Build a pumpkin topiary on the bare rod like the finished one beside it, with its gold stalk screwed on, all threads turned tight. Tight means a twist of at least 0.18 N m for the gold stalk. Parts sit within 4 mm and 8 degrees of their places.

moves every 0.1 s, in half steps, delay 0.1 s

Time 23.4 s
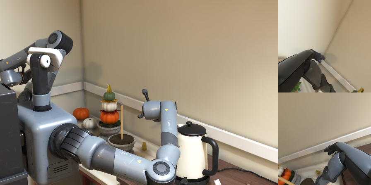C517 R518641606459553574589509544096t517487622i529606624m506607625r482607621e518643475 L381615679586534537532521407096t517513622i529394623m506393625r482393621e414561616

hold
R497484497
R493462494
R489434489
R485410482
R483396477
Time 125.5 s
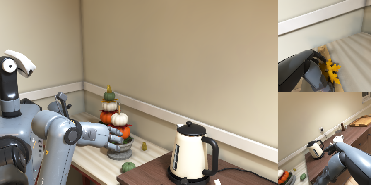C517 R472611484502553585599509492096t517487622i529606623m506607625r482607621e432666414 L383703704522594526577500436046t517497624i527412625m506456575r487460567e336678606

Lt500498500i500502500m500500499
Lt501495500i500506500m500500497r500500497
Lt501491500i499510500
Lm500500497r500500497
Lt501489500i499511500m500500497r500500497
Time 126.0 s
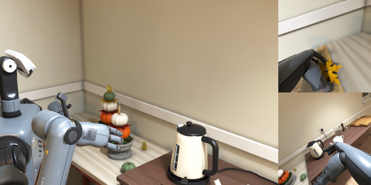C517 R472611484502553585599509492096t517487622i529606623m506607625r482607621e432666414 L383703704522594526577500436044t517495623i527413625m506456572r487460564e336678606

Lm500500497r500500497
Lm500500497r500500497
Lm500500497r500500497
hold
Lm500500497r500499498
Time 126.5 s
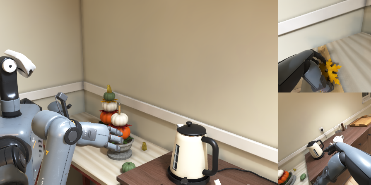C517 R472611484502553585599509492096t517487622i529606623m506607625r482607621e432666414 L383703704522594526577500436043t516494623i527414625m506456567r487460559e336678606

hold
Lm500500497r500499498
L500494500
L500478500
L500462500m500499499r500499499
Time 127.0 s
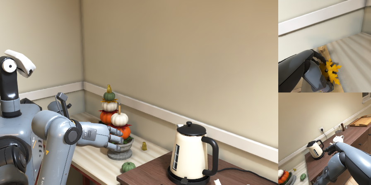C517 R472611484502553585599509492096t517487622i529606623m506607625r482607621e432666414 L383702704522594526577500436043t516494623i527414625m506456564r487458557e336678606

L504454499500504500500
L509446496500510500500e490482512
L522430490500522500500e484476515
L536418482500534500500e484474515
L550416473500540500500
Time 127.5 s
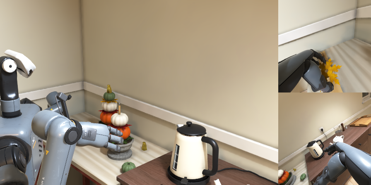C517 R472611484502553585599509492096t517487622i529606623m506607625r482607621e432666414 L388684702526594522565500424043t516494623i527414625m506455563r486458556e334673610

L561418469500542500500
L568422466500542500500
L571426462498544501500e507478536
L571430462497542499500e512478538
L574432459499542498500e520480542
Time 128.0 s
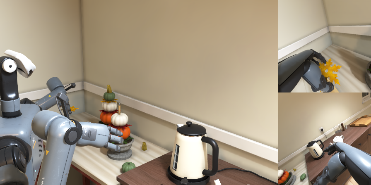C517 R472611484502553585599509492096t517487622i529606623m506607625r482607621e432666414 L407663692532594510531500405043t516494623i527414625m506455563r486458556e335667619

L576434458500542500500
L577438456500542500500
L579442453499542498500
L579444453499544498500
L580446451500544500500
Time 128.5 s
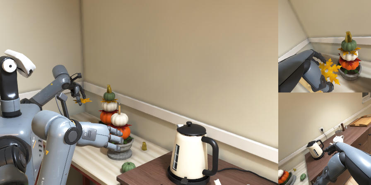C517 R472611484502553585599509492096t517487622i529606623m506607625r482607621e432666414 L428646679534594497490500400043t516494623i527414625m506455563r486458556e345662632

L581450448500542500500t503489500e544466548
L582454446499542498500e542462544
L581460442499542498500
L578468441497540499500
L571476444497536499500
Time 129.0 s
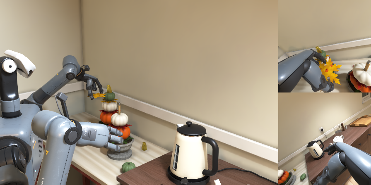C517 R472611484502553585599509492096t517487622i529606623m506607625r482607621e432666414 L450635663530594484452500412043t518494623i527413625m506455563r486458556e357652644

L553486454499528498500
L533496468499518498500t500490500
L514500486499508498500
L503500497
hold
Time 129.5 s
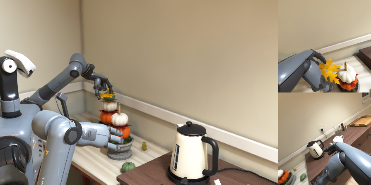C517 R472611484502553585599509492096t517487622i529606623m506607625r482607621e432666414 L458633656527594480440500420043t517494623i527413625m506455563r486458556e362649646

hold
hold
L516500492
L536500482
L553500471
L564500465
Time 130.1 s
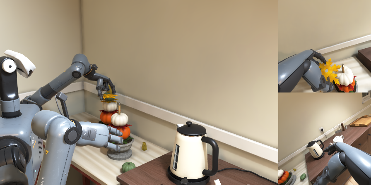C517 R472611484502553585599509492096t517487622i529606623m506607625r482607621e432666414 L465633652527594480440500420043t517494623i527413625m506455563r486458556e365645648

L560500467
L551502472e523452511
L534512483
L516520492
L505514496
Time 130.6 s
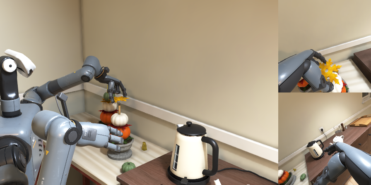C517 R472611483502553585599509492096t517487622i529606623m506607625r482607621e432666414 L477635646527594480440500420043t517494623i527413625m506455563r486458556e370636651

hold
hold
hold
L498502501
L498506501
L500508500
